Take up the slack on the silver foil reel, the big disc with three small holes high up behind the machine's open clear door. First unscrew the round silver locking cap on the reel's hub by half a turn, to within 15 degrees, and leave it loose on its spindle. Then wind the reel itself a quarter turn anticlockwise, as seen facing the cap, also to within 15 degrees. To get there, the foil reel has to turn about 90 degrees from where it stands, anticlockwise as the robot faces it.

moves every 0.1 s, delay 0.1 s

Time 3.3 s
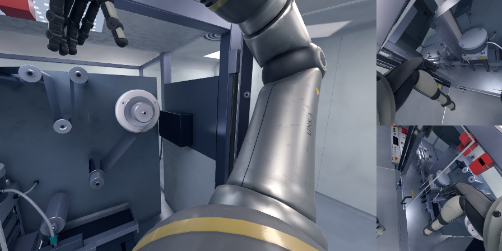C511 R467485307500600500403500523081t513490603i518589604m503590605r489590602l476588586e546491326 L394484269500600500597500477081t513510603i518411604m503411605r489410602l476412586e438481199

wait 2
Ri501500500r500491501l500498501
Rm501500500r500464495l502480506
Ri502500500m502500500r502447472l505455497
Rr502459456l506450473
Rr502482464l503470461
Rl502491470
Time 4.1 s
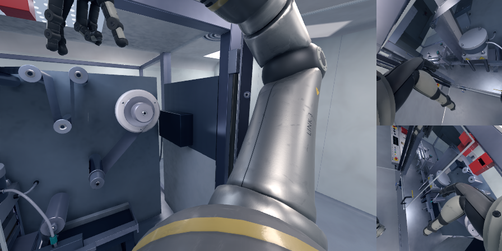C511 R467485307500600500403500523081t513490603i520589604m505590605r491536575l481541581e546491326 L394484269500600500597500477081t513510603i518411604m503411605r489410602l476412586e438481198

Rr500500496l500500487
Rr500501496
R498505501497501499500
R495512503491502497500r500500498
R492519505485503494500
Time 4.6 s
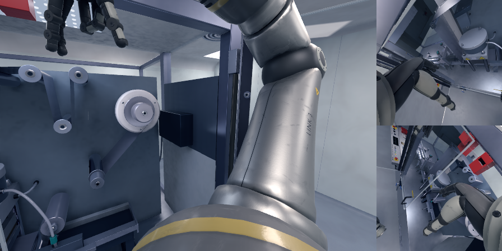C511 R467485307501600498403501523081t513489603i520589604m505590605r491534556l482532551e546491327 L394484269500600500597500477081t513510603i518411604m503411605r489410602l476412586e438481199

R489525507481504492500
R488529506478505490500
R488531504476506487500
R489529502475508486500
R490527501476509485500
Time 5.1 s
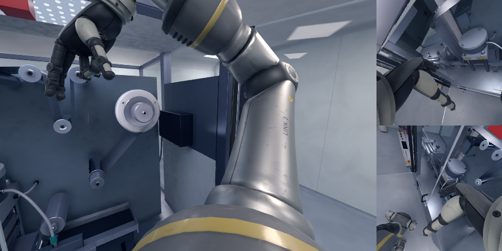C511 R462499308516591461407527526081t513489603i520589604m505590605r491534556l482532551e540497336 L394484269500600500597500477081t513510603i518411604m503411605r489410602l476412586e438481198

R492524500477509484500e491509511
R492520499477509483500e491507509
R492517499478510482500e490506508
R492515500479511481500e490505507
R492511500480511481500e491504506
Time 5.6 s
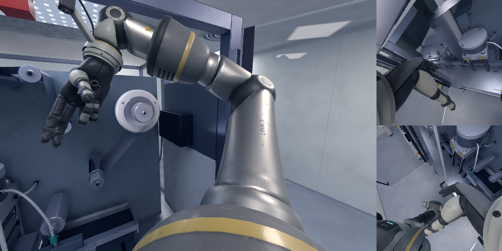C511 R458510307529561426424562521081t513489603i520589604m505590605r492534556l482532551e535503343 L394484269500600500597500477081t513510603i518411604m503411605r489410602l476412586e438481198

R491508500481512480500e491502505
R490507501482513480500e491500503
R489505503482513480500e492499502
R488502505483514480500e492498501
R487500506484515480500e493497500
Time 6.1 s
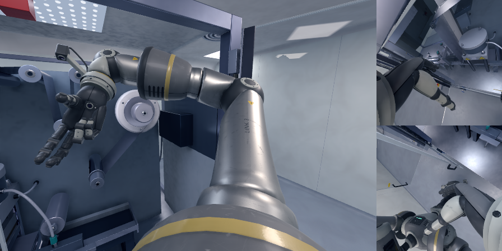C511 R452514307522513403462592504081t513489603i520589604m505590605r492534556l482532551e530504345 L394484269500600500597500477081t513510603i518411604m503411605r489410602l476412586e438481198

R485498508484516480500e494496499
R484496510485517480500e494495498
R482495512486518481500e495493497
R481494513487519481500e497492496
R481493516487520482500e499491494
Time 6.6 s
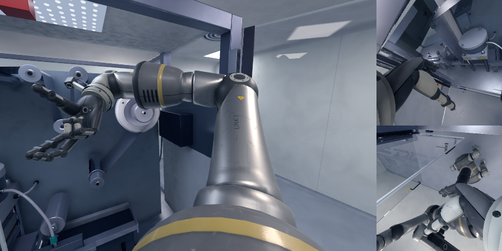C511 R442511311489481402497598481081t513489603i520589604m505590605r492534556l482532551e527501344 L394484269500600500597500477081t513510603i518411604m503411605r489410602l476412586e438481198

R482493519488522483500
R482492522489523484500
R483491524489524486500
R485491526490525487500e506487487
R488491528491526488500e507484484
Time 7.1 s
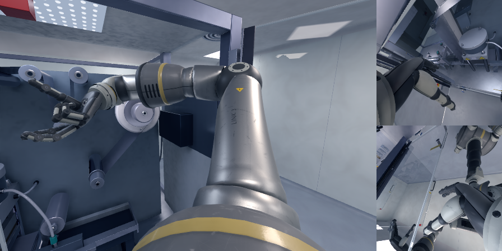C511 R430506323443471423514589456081t513489603i520589604m505590605r492534556l482532551e527496340 L394484269500600500597500477081t513510603i518411604m503411605r489410602l476412586e438481198

R491491530491526489500e512492489
R495492533491527491500e516499494
R500492536490528492500e520502494
R504493537490528493500e521504494
R508494537490528495500e521503492
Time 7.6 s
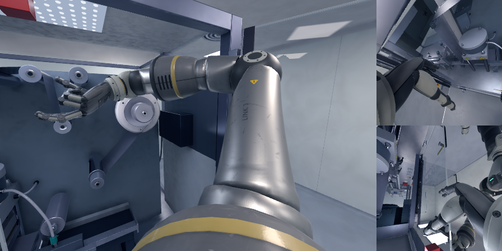C511 R425502342408476468503576435081t513489603i520589604m505590605r492534556l482532551e534493335 L394484269500600500597500477081t513510603i518411604m503411605r489410602l476412586e438481198

R512496538490528496500e522504491
R517498538490528496500e524505491
R521501538489528498500e524505489
R526504537488528499500e524506488
R529508536488528500500e523503485
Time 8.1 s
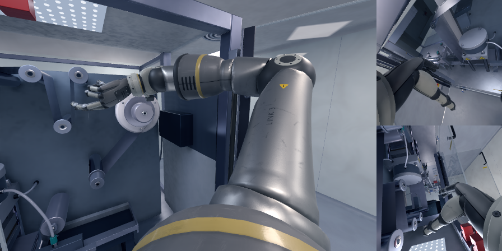C511 R432500366404483524470563428081t513489603i520589604m505590605r492534556l482532551e547495330 L394484269500600500597500477081t513510603i518411604m503411605r489410602l476412586e438481198

R532512534488528501500e521501483
R535516532487527502500e519500482
R534518527487525503500e516499482
R531520522488522503500
R526519516491518502500
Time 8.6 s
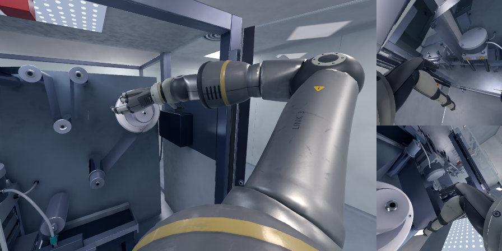C511 R451508386430493571434545440081t513489603i520589604m505590605r492534556l482532551e558496321 L394484269500600500597500477081t513510603i518411604m503411605r489410602l476412586e438481199

R520515511493513502500
R512510506495508501500
R504504503
hold
hold
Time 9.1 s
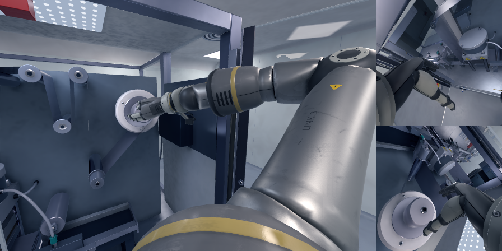C511 R461515392447500585421536451081t513489603i520589604m505590605r492534556l482532551e561496317 L394484269500600500597500477081t513510603i518411604m503411605r489410602l476412586e438481199

R500500501
R500502507
R498505513
R495505518
R492503520
